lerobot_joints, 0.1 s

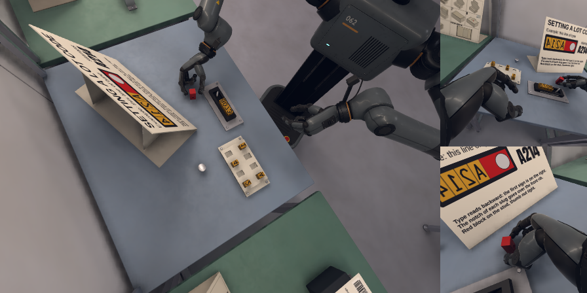R joints 105 111 -125 114 -127 22 -53, 557 -383 26, 55 53 -64, 57 -80 -17, 22, tips 17 20 123, 26 73 125, 6 44 75, -13 40 67. L joints 62 65 -50 122 -109 51 -88, 467 -44 121, -11 -72 -68, -99 1 15, 17, tips 16 -23 123, 26 -70 125, 6 -44 75, -13 -40 66. Torso joints 553. Base. Camera 879 -118 715, -29 -8 -95, -58 80 11
{"right_j1.pos": 104.7, "right_j2.pos": 111.0, "right_j3.pos": -125.4, "right_j4.pos": 113.5, "right_j5.pos": -126.9, "right_j6.pos": 21.8, "right_j7.pos": -53.2, "right_grip.pos": 23, "right_thumb_x.pos": 17.1, "right_thumb_y.pos": 19.9, "right_thumb_z.pos": 123.2, "right_index_x.pos": 25.9, "right_index_y.pos": 72.7, "right_index_z.pos": 124.7, "right_middle_x.pos": 5.6, "right_middle_y.pos": 43.9, "right_middle_z.pos": 75.3, "right_ring_x.pos": -13.1, "right_ring_y.pos": 40.3, "right_ring_z.pos": 67.2, "left_j1.pos": 61.6, "left_j2.pos": 65.0, "left_j3.pos": -50.2, "left_j4.pos": 122.1, "left_j5.pos": -109.5, "left_j6.pos": 51.2, "left_j7.pos": -87.6, "left_grip.pos": 17, "left_thumb_x.pos": 16.3, "left_thumb_y.pos": -23.4, "left_thumb_z.pos": 123.3, "left_index_x.pos": 25.6, "left_index_y.pos": -69.7, "left_index_z.pos": 125.0, "left_middle_x.pos": 5.6, "left_middle_y.pos": -43.6, "left_middle_z.pos": 74.5, "left_ring_x.pos": -13.1, "left_ring_y.pos": -40.1, "left_ring_z.pos": 66.4, "t1.pos": 552.8, "forward.pos": 0.0, "left.pos": 0.0, "turn_left.pos": 0.0}

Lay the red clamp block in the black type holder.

{"right_j1.pos": 104.6, "right_j2.pos": 111.0, "right_j3.pos": -125.3, "right_j4.pos": 113.9, "right_j5.pos": -128.6, "right_j6.pos": 22.7, "right_j7.pos": -51.1, "right_grip.pos": 16, "right_thumb_x.pos": 17.1, "right_thumb_y.pos": 26.9, "right_thumb_z.pos": 122.2, "right_index_x.pos": 24.9, "right_index_y.pos": 65.7, "right_index_z.pos": 123.7, "right_middle_x.pos": 5.6, "right_middle_y.pos": 43.9, "right_middle_z.pos": 73.3, "right_ring_x.pos": -13.1, "right_ring_y.pos": 40.3, "right_ring_z.pos": 65.2, "left_j1.pos": 61.6, "left_j2.pos": 65.0, "left_j3.pos": -50.2, "left_j4.pos": 122.1, "left_j5.pos": -109.5, "left_j6.pos": 51.2, "left_j7.pos": -87.6, "left_grip.pos": 18, "left_thumb_x.pos": 16.4, "left_thumb_y.pos": -23.3, "left_thumb_z.pos": 123.4, "left_index_x.pos": 25.5, "left_index_y.pos": -69.7, "left_index_z.pos": 125.0, "left_middle_x.pos": 5.6, "left_middle_y.pos": -43.8, "left_middle_z.pos": 74.2, "left_ring_x.pos": -13.2, "left_ring_y.pos": -40.2, "left_ring_z.pos": 66.1, "t1.pos": 552.8, "forward.pos": 0.1, "left.pos": 0.0, "turn_left.pos": 0.0}
